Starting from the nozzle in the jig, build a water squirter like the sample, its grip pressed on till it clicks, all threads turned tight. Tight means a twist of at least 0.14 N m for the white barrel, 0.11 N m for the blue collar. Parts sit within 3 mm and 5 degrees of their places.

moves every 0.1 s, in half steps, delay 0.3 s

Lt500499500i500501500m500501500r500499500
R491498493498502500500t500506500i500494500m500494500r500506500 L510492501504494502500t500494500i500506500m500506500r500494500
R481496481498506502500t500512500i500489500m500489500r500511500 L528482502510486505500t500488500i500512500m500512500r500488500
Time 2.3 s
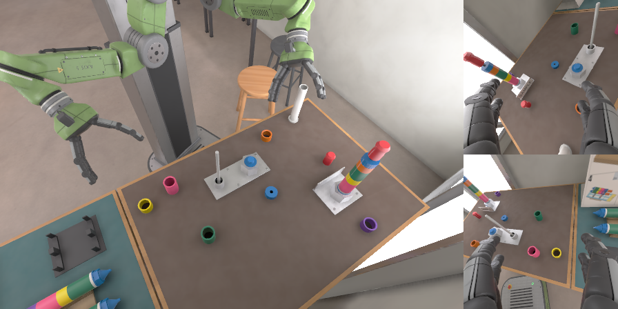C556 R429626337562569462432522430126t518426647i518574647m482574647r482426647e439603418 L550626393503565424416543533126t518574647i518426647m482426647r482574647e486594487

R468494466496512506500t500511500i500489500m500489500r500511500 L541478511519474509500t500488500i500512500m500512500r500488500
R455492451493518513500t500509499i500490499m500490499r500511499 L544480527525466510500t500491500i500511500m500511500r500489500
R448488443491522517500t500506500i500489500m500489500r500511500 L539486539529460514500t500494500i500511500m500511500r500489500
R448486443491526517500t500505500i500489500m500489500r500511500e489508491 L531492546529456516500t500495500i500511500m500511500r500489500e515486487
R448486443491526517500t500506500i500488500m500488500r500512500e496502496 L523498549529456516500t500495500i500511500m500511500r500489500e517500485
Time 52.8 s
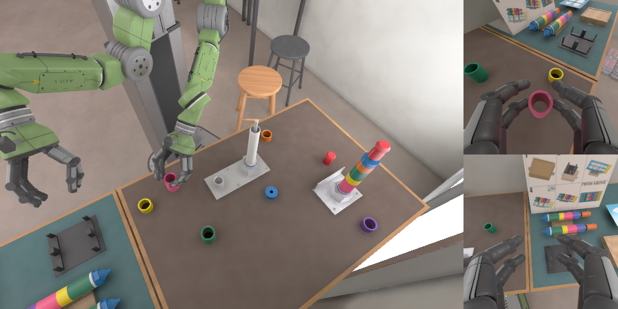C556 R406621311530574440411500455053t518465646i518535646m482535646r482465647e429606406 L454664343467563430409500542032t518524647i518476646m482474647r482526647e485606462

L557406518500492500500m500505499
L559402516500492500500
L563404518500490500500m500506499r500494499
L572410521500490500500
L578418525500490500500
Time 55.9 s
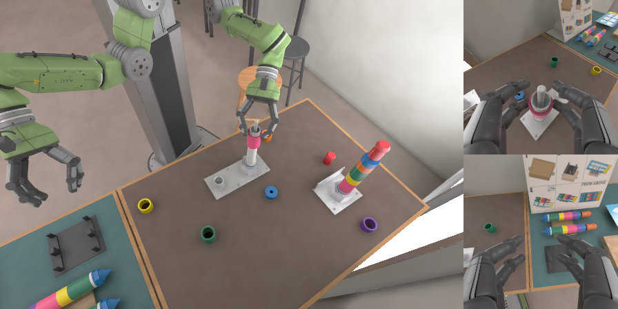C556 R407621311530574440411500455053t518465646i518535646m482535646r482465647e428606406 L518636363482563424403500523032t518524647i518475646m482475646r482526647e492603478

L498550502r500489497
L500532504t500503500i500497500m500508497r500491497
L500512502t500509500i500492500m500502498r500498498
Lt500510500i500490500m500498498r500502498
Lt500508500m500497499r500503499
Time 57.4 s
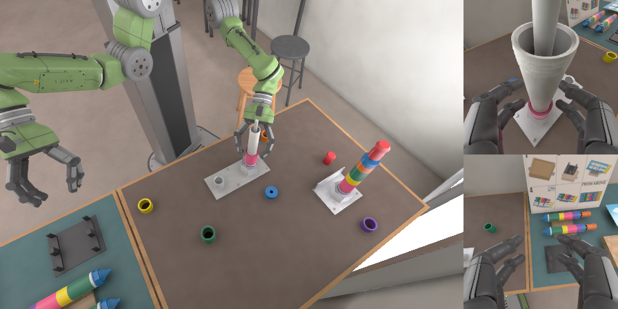C556 R407621311530574440411500455053t518465646i518535646m482535646r482465647e428606406 L518657363482563424403500522053t518535647i518465646m482466646r482534646e492607478

R517540517496488498500 L506472536
R522568527494478496500 L509460549
R522588533492466495500 L514452555500498500500
R521600539491458493500 L524448557502492500500
R521600543491456491500e502506500 L536442552504484500500t500497500i500503500m500502500r500497500e478492530
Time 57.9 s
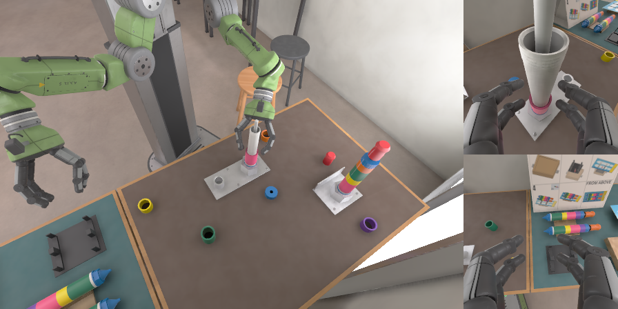C556 R409625313533574441413500451053t518465646i518535646m482535646r482465647e430607408 L518655367483563424403500522053t518535647i518465646m482466646r482534646e490607481

R525598546491456491500 L550436551504474500500m500503500
R533594548491460493500 L560434552506466500500t500492498i500512498m500511498r500488498
R541588547496472494500 L566432554508460499500t500499500i500501500m500501500r500499500
R545582543498482496500 L566432558508456499500t500493499i500509499m500509499r500491499
R540566529 L564434562508452501500t500501501i500497501m500497501r500503501
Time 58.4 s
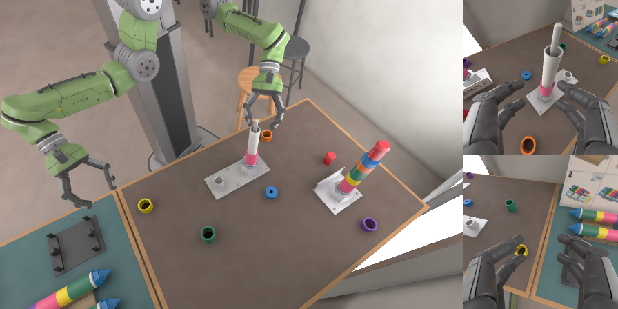C556 R415650323558566452436500423053t518465646i518535646m482535646r482465647e432610410 L526640381491564424401500511050t518533647i518467646m482467646r482533646e485604489

R531544516 L563436566510450501500
R519522507 L561440572510452501500
Re502508504 L557444576508454501500
Re502502502 L551446579506458504500e490496499
L545452577506464504500e496500494
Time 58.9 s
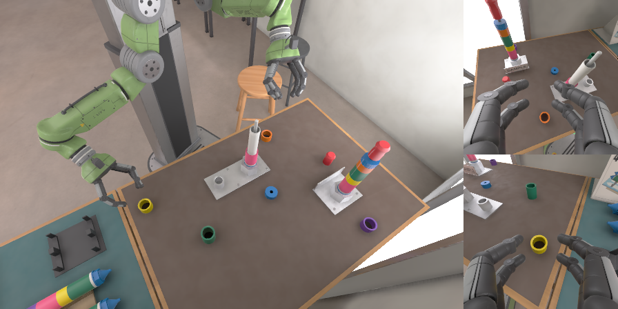C556 R426669332567563460448500415053t518465646i518535646m482535646r482465647e435612413 L544623396520570431404500472041t518529646i518472646m482472646r482528646e480598494

Re498504498 L537464566504476502500e497502492
L527474546504484500500e501504490
L516486525e504506494
Le504502496
hold
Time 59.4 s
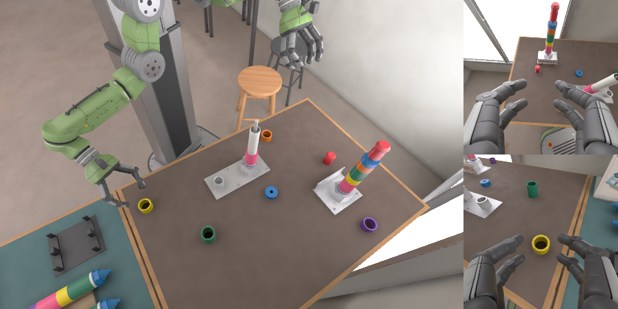C556 R427670332566563460448500415053t518465646i518535646m482535646r482465647e435612413 L557610416538574444418499443044t518530647i518470646m482470646r482530647e477596493

hold
hold
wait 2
R500500500 L500502500
hold
hold
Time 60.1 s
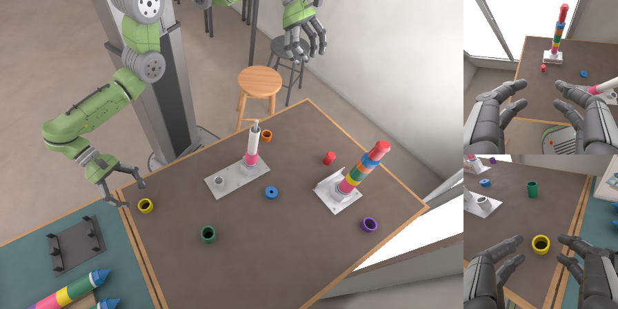C556 R427670332566563460448500415053t518465646i518535646m482535646r482465647e435613413 L559609419541574447420500440044t518530647i518470646m482470646r482530647e478597493

hold
R510508493
R521520487
R531528482
R533530482
R527526484
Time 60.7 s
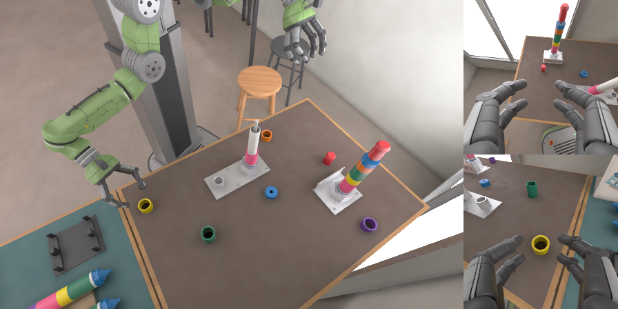C556 R428671331566563460448500415053t518465646i518535646m482535646r482465647e435613413 L559609419541574447420500440044t518530647i518470646m482470646r482530647e478597493

R519518489
hold
R504502500
hold
Rt500502500i500497500m500497500r500503500
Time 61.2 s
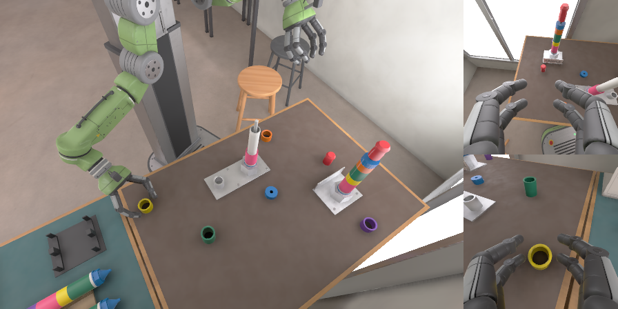C556 R435678327566563460448500415053t518465646i518535646m482535646r482465647e433614413 L559609419541574447420500440044t518530647i518470646m482470646r482530647e478597493

Rt500508500i500492500m500492500r500508500
Rt500502500i500497500m500497500r500503500
Rt500507499i500489498m500489498r500511498
Rt500503500i500497500m500497500r500503500
Rt500504500i500496500m500496500r500504500
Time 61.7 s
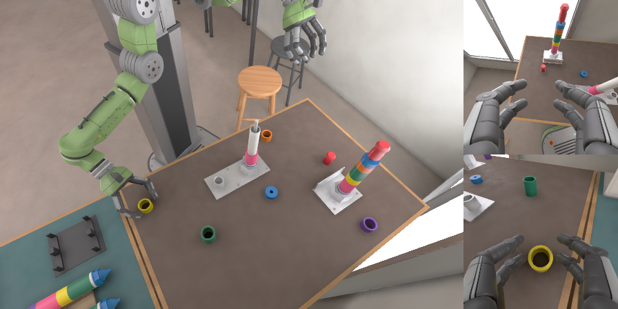C556 R435679327566563460448500415049t518468646i518532647m482532647r482467647e433614413 L559609419541574447420500440044t518530647i518470646m482470646r482530647e478597493

Rt500499501i500500501m500500501r500500501
Rt500506499i500490498m500490498r500511498
Rt500512496i500481494m500480494r500520494
Rt500516494i500477491m500475491r500525491
Rt500497501i500507502m500499500r500501500
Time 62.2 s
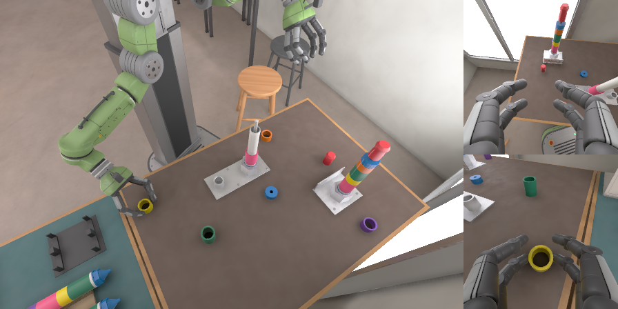C556 R435678327566563459448500415037t518473646i518526646m482527647r482473647e433614413 L559609419541574447420500440044t518530647i518470646m482470646r482530647e478597493

hold
Rt500490504
Ri500507502m500498500r500502500
hold
R500496500m500497500r500503500
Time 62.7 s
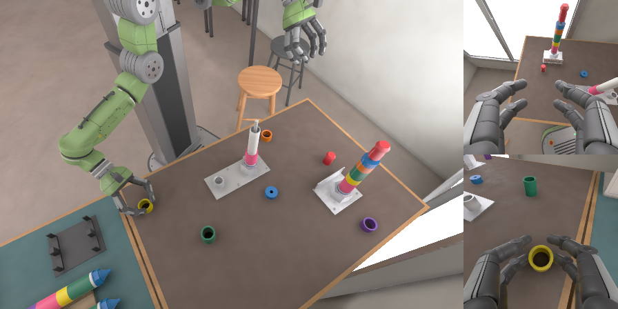C556 R435678327566563459448500415027t518477646i518521646m482526647r482474647e433614413 L559609419541574447420500440044t518530647i518470646m482470646r482530647e478597493

R500480500500498500500
R504462500500496500500m500496499r500504499
R522442493500488500500m500496499r500504499
R541428485500478500500
R561422482500468498500m500495499r500504499
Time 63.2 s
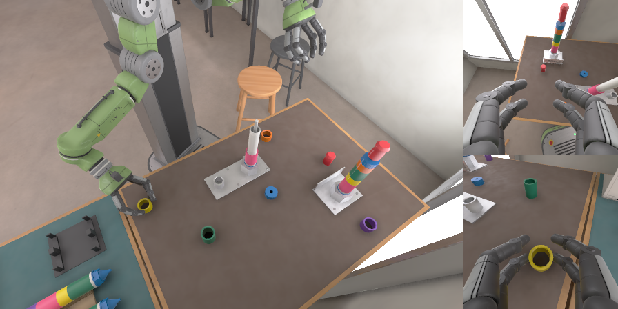C556 R435676327566563460449500414033t518476646i518524647m482526647r482474647e433614413 L559609419541574447420500440044t518530647i518470646m482470646r482530647e478597493

R571422481500462498500r500505499
R577424481500458498500
R579426487500456498500
R578430495500452498500m500494499r500506499
R576432501500452498500e494490434 Le500498500
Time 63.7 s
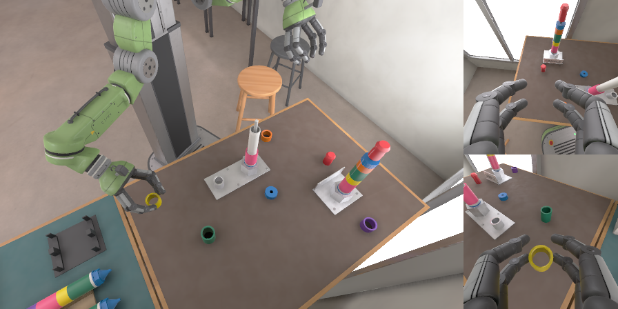C556 R449657323574563477471500404033t518476646i518524647m482526647r482474647e430612410 L559609419541574447420500440044t518530647i518470646m482470646r482530647e478597493

R575432509500452498500r500506498e500486438
R573436519500452500500e506480441 Le502502498
R572438529500452500500m500493498
R571440537500452498500r500506498
R571442547502452498500r500507498
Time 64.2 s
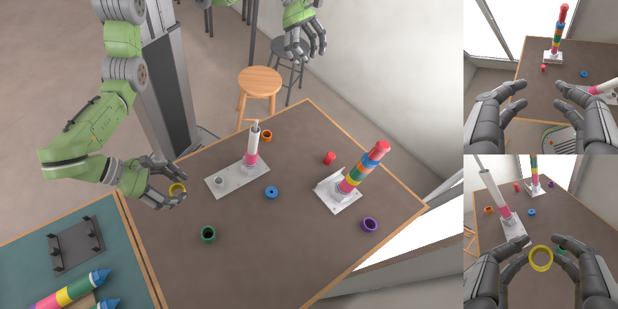C556 R470639324577563510513500401033t518476646i518524647m482526647r482474647e428609395 L559609419541574447420501440044t518530647i518470646m482470646r482530647e478596493

R574446555502452498500
R574448561500454498500
R573452567500456498500m500493498r500508499
R573456571500460500500
R571460575502466500500m500492498
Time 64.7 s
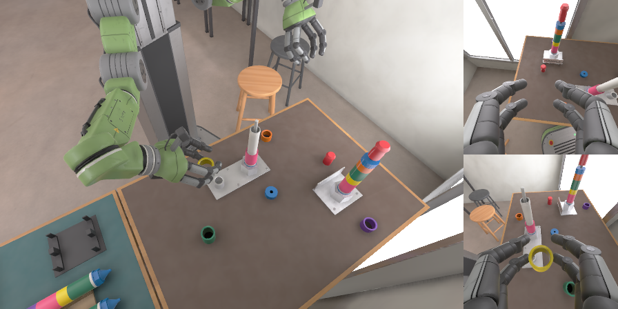C556 R489624336566563541553500415033t518476646i518524647m482526647r482474646e432600385 L559609419541574447420501440044t518530647i518470646m482470646r482530647e478597493

R571466577502476498500
R571472577500486498500r500509498 L498498502
R567480572
R556492562
R537510540
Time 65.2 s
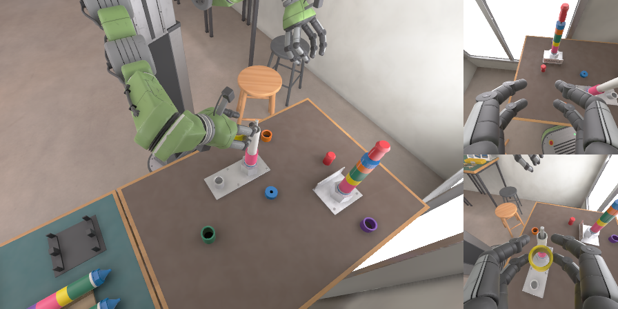C556 R508614355550563559576500435033t518476646i518524647m482525647r482474647e440590384 L559609419541574447420501440044t518530647i518470646m482470646r482530647e478597493

R517528519m500491498
R504540506r500509497
R498540500r500510497
R496526500500500500500
Re496458504
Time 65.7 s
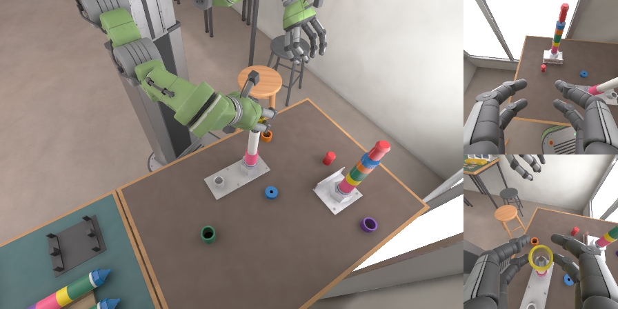C556 R519617367550563559577500436033t518476646i518524647m482525647r482474647e442595388 L559609419540574447420500440044t518530647i518470646m482470646r482530647e478597493

Rm500490498
hold
hold
Rr500510497
R500504500m500489497
R500514502
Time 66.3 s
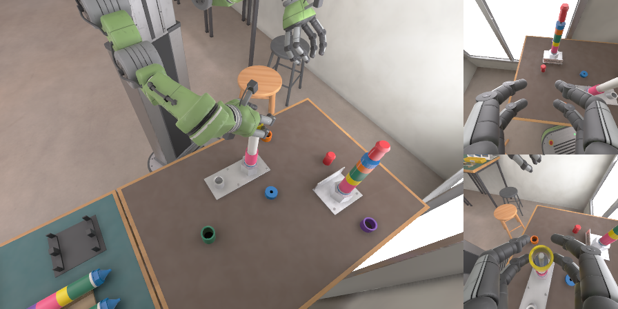C556 R519621367550563560577500436033t518476646i518524647m482526647r482475647e442597389 L559609419541574447420500440044t518530647i518470646m482470646r482530647e478597493

R498526502
R498536502
R498554502
R498574502
R498586502m500488496r500511497
R498588500
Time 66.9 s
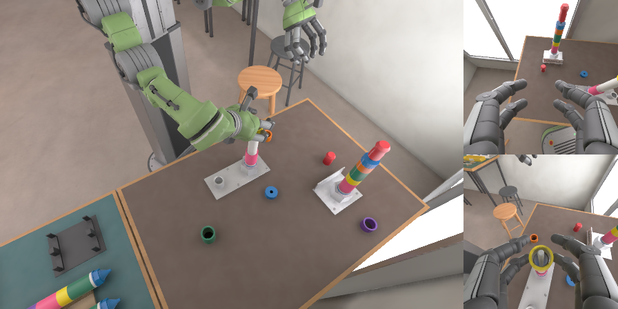C556 R519626366550563560577500436033t518476646i518524647m482526647r482475647e442599389 L559609419540574447420500440044t518530647i518470646m482470646r482530647e478597493

R498572500
R498548502
R498526502t500494500i500506500m500495498r500505498
Rt500489500i500511500m500501498r500499498
Rm500502498r500497498
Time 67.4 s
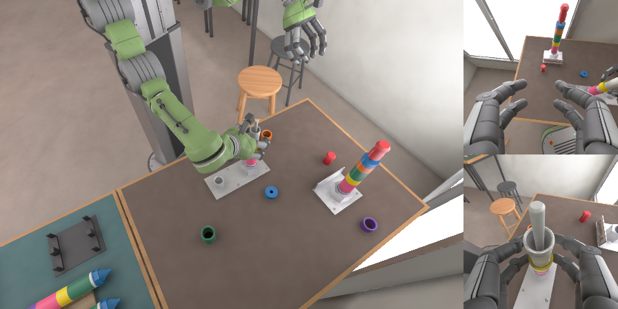C556 R519647366549563560577500436033t518476646i518524647m482525646r482475647e441605390 L559609419540574447420500440044t518530647i518470646m482470646r482530647e478597493

Rm500504499r500496499
Rm500505500r500495500
Rm500506501r500494501
Rm500506501
Rm500504501r500496501
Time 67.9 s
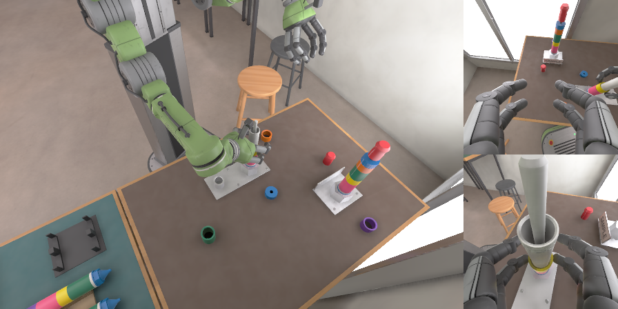C556 R519651367550563560577500436053t518465646i518534647m482527645r482472645e441606390 L559609419541574447420500440044t518530647i518470646m482470646r482530647e478597493

Rr500498501
Rm500501501
hold
hold
R489486489
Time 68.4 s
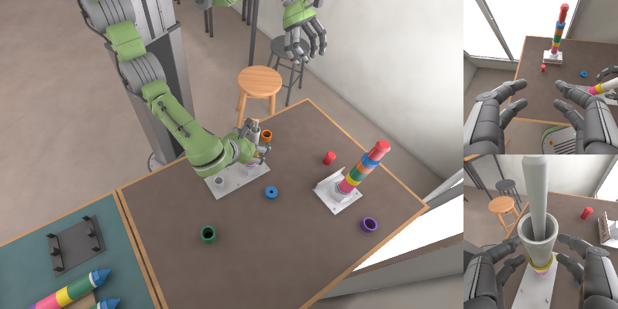C556 R519651367550563560577500436054t518465646i518535647m482534646r482465646e441606390 L559609419541574447420500440044t518530647i518470646m482470646r482530647e478597493

R476472476
R468462466
R465460462
R465468458500504500500
R465480454498512502500
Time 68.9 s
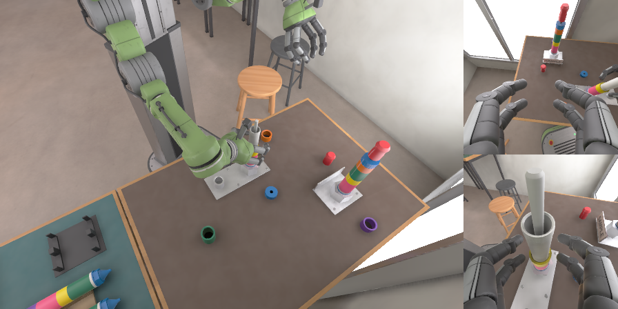C556 R517648364550563559577500436054t518465646i518535647m482535647r482465647e441605389 L559609419540574447420500440044t518530647i518470646m482470646r482530647e478597493

R460498445496524506500
R455508431493534509500
R455512425493542509500e480516507 Le500498500
R459512427493546511500
R465510428493546513500
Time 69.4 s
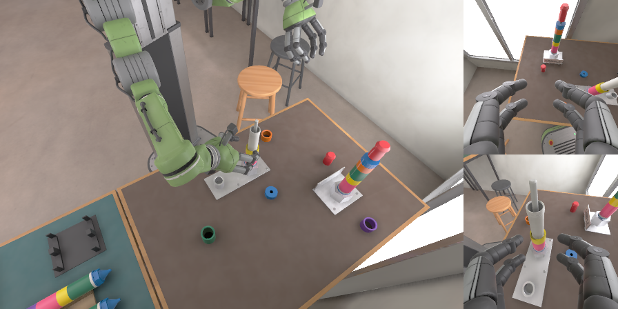C556 R508642351554565554570500429054t518465646i518535647m482535647r482465647e439602386 L559609419540574447420500440044t518530647i518470646m482470646r482530647e478597493

R469508428493548513500
R469510428493550513500
R467516428495550514500
R461526428495552516500
R453538431497552516500
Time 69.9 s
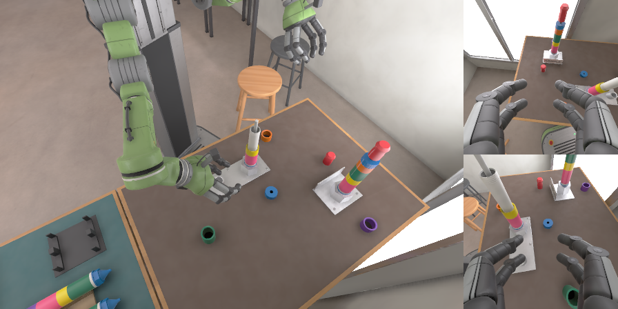C556 R498645330564573526537501407054t518465646i518535647m482535647r482465647e435605388 L559609419541574447420500440044t518530647i518470646m482470646r482530647e478597493

R448552439499548514500
R449560451499544512500
R464554466499532508500
R483542481498520506500
R495524492
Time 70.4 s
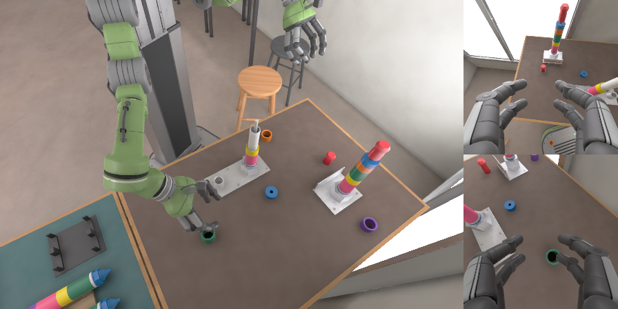C556 R486654311558581497492501400054t518465646i518535647m482535647r482465647e433607388 L559609419540574447420500440044t518530647i518470646m482470646r482530647e478597493

hold
hold
hold
hold
hold
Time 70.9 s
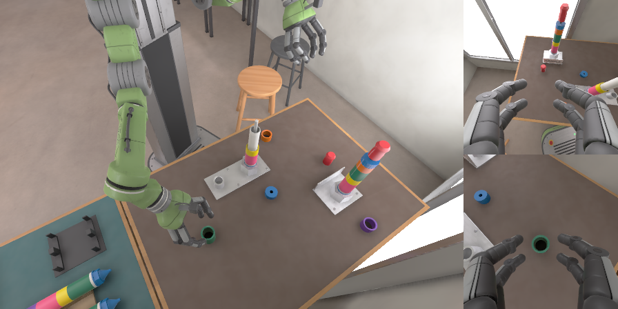C556 R481664306553584487476500403054t518465646i518535647m482535647r482465647e432609389 L559609419541574447420500440044t518530647i518470646m482470646r482530647e478597493

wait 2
R508510501
R516524499
R522536497
R524540496
R522532497
